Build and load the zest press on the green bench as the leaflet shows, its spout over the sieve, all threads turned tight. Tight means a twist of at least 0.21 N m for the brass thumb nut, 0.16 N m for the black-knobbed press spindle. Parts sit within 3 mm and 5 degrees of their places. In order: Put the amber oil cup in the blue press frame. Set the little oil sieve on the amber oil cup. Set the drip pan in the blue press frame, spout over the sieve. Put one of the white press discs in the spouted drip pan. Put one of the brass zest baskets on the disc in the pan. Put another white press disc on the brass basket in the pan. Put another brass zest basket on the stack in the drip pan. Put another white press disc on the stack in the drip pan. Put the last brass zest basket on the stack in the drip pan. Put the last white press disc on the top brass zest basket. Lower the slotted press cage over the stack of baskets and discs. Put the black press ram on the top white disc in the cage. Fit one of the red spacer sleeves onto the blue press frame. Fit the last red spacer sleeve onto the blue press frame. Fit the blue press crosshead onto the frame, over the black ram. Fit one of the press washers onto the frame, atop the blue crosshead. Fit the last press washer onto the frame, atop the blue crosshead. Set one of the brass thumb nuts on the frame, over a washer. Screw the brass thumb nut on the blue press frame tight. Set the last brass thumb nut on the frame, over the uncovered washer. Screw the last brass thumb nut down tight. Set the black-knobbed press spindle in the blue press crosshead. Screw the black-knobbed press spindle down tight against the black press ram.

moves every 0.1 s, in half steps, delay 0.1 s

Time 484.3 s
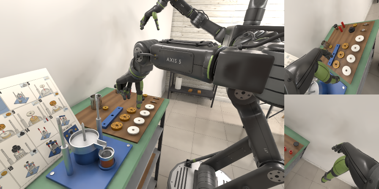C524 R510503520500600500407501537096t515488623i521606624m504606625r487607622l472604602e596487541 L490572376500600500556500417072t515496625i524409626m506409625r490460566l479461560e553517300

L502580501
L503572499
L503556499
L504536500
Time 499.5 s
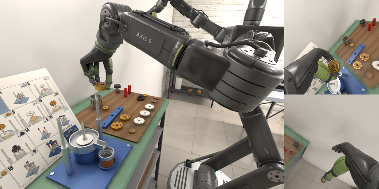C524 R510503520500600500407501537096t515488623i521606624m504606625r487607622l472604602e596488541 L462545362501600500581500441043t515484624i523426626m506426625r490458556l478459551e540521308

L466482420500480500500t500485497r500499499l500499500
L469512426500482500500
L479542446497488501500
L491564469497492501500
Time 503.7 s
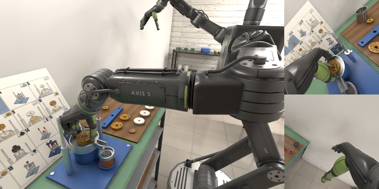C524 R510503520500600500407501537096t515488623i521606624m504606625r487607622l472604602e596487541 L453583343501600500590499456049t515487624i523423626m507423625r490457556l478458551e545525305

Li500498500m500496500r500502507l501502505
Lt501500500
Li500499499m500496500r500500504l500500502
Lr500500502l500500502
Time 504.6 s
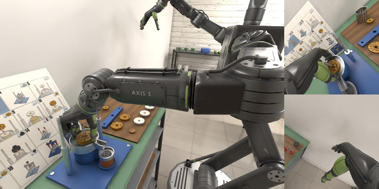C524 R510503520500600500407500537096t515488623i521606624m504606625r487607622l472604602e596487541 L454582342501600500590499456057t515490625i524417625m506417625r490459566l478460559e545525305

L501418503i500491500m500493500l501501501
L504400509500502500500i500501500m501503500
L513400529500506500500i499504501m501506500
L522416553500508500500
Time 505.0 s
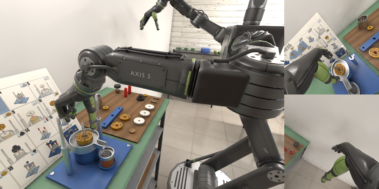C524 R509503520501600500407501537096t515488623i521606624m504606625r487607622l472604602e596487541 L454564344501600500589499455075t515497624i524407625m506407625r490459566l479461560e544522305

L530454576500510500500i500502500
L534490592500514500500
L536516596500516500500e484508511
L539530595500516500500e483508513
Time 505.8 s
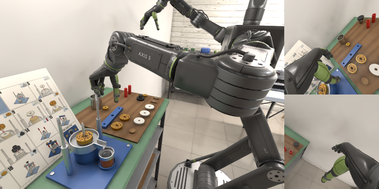C524 R509503520500600500407501537096t515488623i521606624m504606625r487607622l472604602e596487541 L469565380501600499579499438072t515497624i524410625m507409625r490459567l479461560e539526310

L571534577502516501500
L575532570500516500500
L578532565500514500500
L581534564500514500500
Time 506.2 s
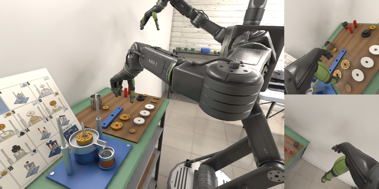C524 R510503520500600500407501537096t515488623i521606624m504606625r487607622l472604602e596487541 L484573396500600500571500430072t515497624i524410625m507409625r490459567l479461560e537530312

L577538562500514500500
L571544556500512500500e482526522
L555554544500510500500
L535560528502506501500
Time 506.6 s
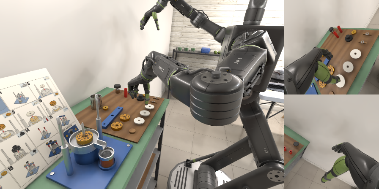C524 R510503520500600500407501537096t515488623i521606624m504606625r487607622l472604602e596487541 L500582409500600500564500423072t515497624i524410625m507410625r490459567l479461560e534536317

L519552511
L508534502500502500500
L504516500
hold
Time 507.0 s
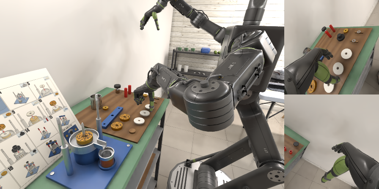C524 R510503520500600500407501537096t515488623i521606624m504606625r487607622l472604602e596487541 L503592412500600500562500422072t515497624i524410625m507410625r490459567l479461560e534539318

hold
L500498500
L500500500t500495500i500506500m500505500
L501508498
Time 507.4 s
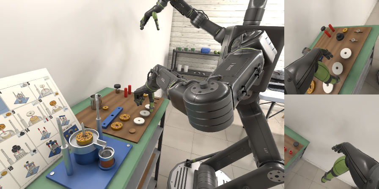C524 R510503520500600500407500537096t515488623i521606624m504606625r487607622l472604602e596487541 L503593412500600500562500422072t515497624i524410625m507410625r490459567l479461560e534540318

L503520499i500506500m500505500
L503526499t500496500i500506500m500505500
L503524499t500496500i500505500m500505500
L501522498t500496500i500505500m500505500
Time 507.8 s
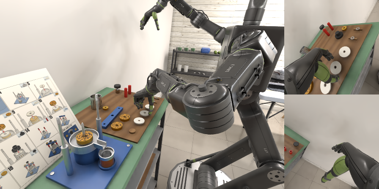C524 R510503520500600500407501537096t515488623i521606624m504606625r487607622l472604602e596487541 L503597412500600500562500422059t515491624i524418625m506417625r490459567l479461560e534541318

L501518498t500496500i500505500m500505500
Lt500496500i500505500m500505500
Lt500496500i500505500m500505500
L502498501t500496500i500505500m500505500
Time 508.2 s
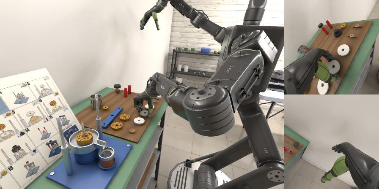C524 R510503520500600500407501537096t515488623i521606624m504606625r487607622l472604602e596487541 L503601412500600500562500422047t515486624i524425625m506424625r490459567l479461560e535543318

Lt500501500i500499500m500505500
Li500499500m500505500
Lt500497500i499501500m500501500
Lt500490499i499505499m500501499r500500498l500500499
Lt500485498i499507499m500503498r500500497l500500497
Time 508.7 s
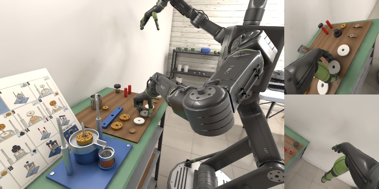C524 R510503520500600500407501537096t515488623i521606624m504606625r487607622l472604602e596487541 L503601412500600500562500422046t515487625i524426625m506427626r490459566l479461560e535543318

Lt501485498i500507499m500506498l501500497
Li500508499m500507498r500500497
Lr500500497l501499497
hold
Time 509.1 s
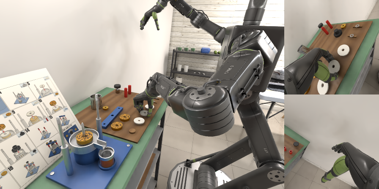C524 R510503520500600500407501537096t515488623i521606624m504606625r487607622l472604602e596487541 L503601412500600500562500422043t515484624i524426625m507427625r491459563l479461557e535543318

Lr499500497l500500498
Lr499500497l500500498
L501498498
Lr500499497l500499498
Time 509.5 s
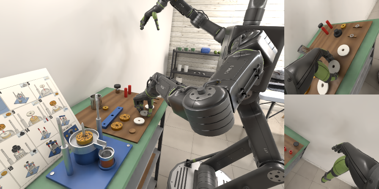C524 R510503520500600500407501537096t515488623i521606624m504606625r487607622l472604602e596487541 L503601412500600500562500422043t515485624i524427625m507427625r490460560l479461554e535543318

L501500498
hold
Lt502486498r500499499l500499499
L503498499
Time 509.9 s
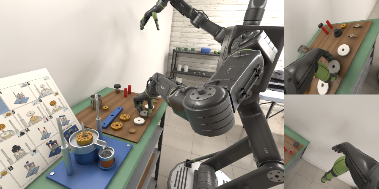C524 R510503520500600500407500537096t515488623i521606624m504606625r487607622l472604602e596487541 L503601412500600500562500422043t515485624i524427625m507427625r490459557l479459552e535543318

L503484499
L503460499r500499499
L499432497500498500500
L494408494
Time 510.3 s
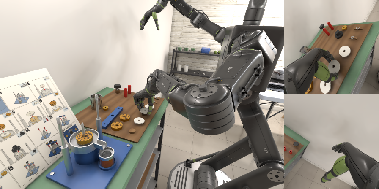C524 R510503520500600500407501537096t515488623i521606624m504606625r487607622l472604602e596487541 L503593411500600500563500422043t515485624i524426625m507427625r490458556l478459551e534540317

L487400487500498500500
L474398478500496500500
L459410467500492500500
L444424453500490500500
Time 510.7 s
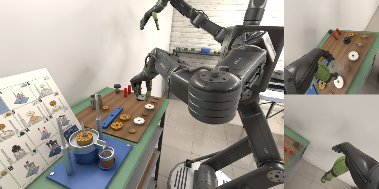C524 R510503520500600500407500537096t515488623i521606624m504606625r487607622l472604602e596487541 L498574408499600500565500424043t515485624i524426625m507427625r490457556l478459551e534533316

L435440445501488498500
L428452441501486498500
L425458435500486500500
L429462432497486501500
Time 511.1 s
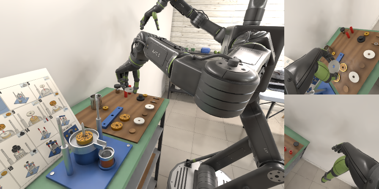C524 R510503520500600500407500537096t515488623i521606624m504606625r487607622l472604602e596487541 L483562395500600501572500430043t515485624i524426625m507427625r490457556l478459551e536527312

L432462430497486501500e503482495
L437462426500486500500
L444460418500484500500
L450460415499484502500
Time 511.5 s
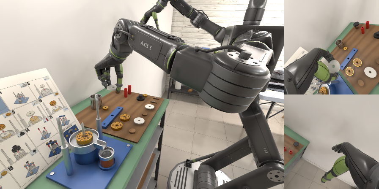C524 R510503520500600500407500537096t515488623i521606624m504606625r487607622l472604602e596487541 L469554379501600500579499438043t515485624i524426625m507427625r490457556l478459551e537524311

L457460412499486502500
L462460410500486500500
L466470408500486500500
L471486408499486502500
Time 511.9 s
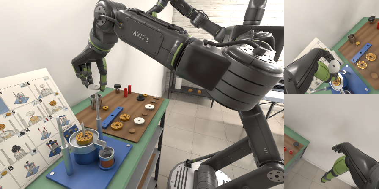C524 R510503520500600500407500537096t515488623i521606624m504606625r487607622l472604602e596487541 L459546360501600500585499447043t515485624i524426625m507427625r490457556l478459551e540521309

L476512419497486501500
L483544439498490499500t503486498i498508499m499506499
L489564463500494500500
L495572481
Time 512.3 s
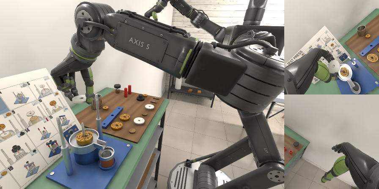C524 R510503520500600500407500537096t515488623i521606624m504606625r487607622l472604602e596487541 L454552344502600500589499455043t516485624i524426626m506428625r490457556l478459551e542521307

L500560493499498502500
L503542499t500486498
L503524502
L503508502
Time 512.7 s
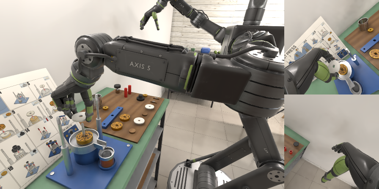C524 R510503520500600500407501537096t515488623i521606624m504606625r487607622l472604602e596487541 L453565342501600500590499456043t517485624i523426626m506428625r490457556l478459551e544522305

hold
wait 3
L503496502t499486498
hold
L503496502
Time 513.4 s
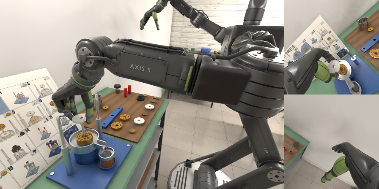C524 R510503520500600500407501537096t515488623i521606624m504606625r487607622l472604602e596487541 L453565342501600500590499456042t515485624i523426626m506428625r490457556l478459551e545522305

hold
hold
L503508502
L502518504
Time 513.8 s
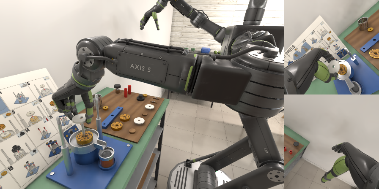C524 R510503520500600500407501537096t515488623i521606624m504606625r487607622l472604602e596487541 L453565342501600500590499456042t515485624i523426626m506428625r490457556l478459551e545522305

L503520502
L503518502
L503524502
L502532501
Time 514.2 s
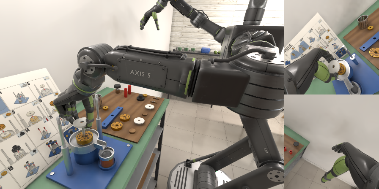C524 R510503520500600500407501537096t515488623i521606624m504606625r487607622l472604602e596487541 L453569342501600500590499456042t515485624i523426626m506428625r490457556l478459551e545523305

L503538499
L503540499
L502534501
L503524502
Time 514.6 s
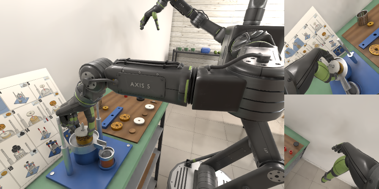C524 R510503520500600500407501537096t515488623i521606624m504606625r487607622l472604602e596487541 L453578342501600500590499456042t515485624i523426626m506428625r490457556l478459551e545525305

L504510500
hold
hold
L502500501
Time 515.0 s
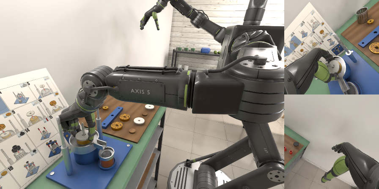C524 R510503520500600500407500537096t515488623i521606624m504606625r487607622l472604602e596487541 L453581342501600500590499456042t514484624i523426626m506428625r490457556l478459551e545525306

Lt501490499i500506499m501504499
Lt500497500i500502500m500501500
Lt500501500i500499500m500499500
Lt500503500i499497500m499497500
Lt500504500i500495500m500495500
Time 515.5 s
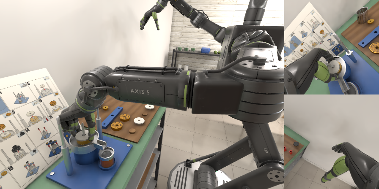C524 R510503520500600500407501537096t515488623i521606624m504606625r487607622l472604602e596487541 L453581342501600500590499456045t514486624i523425626m506426626r490457556l478459551e544525306

Lt500507500i500490500m500489500r500500503l500500503
Lt501505500i500492500m500491500r500501504l500501503
Lt501501500i500496500r500502507l501502506
Li501498500m501496500r500501504l500501504
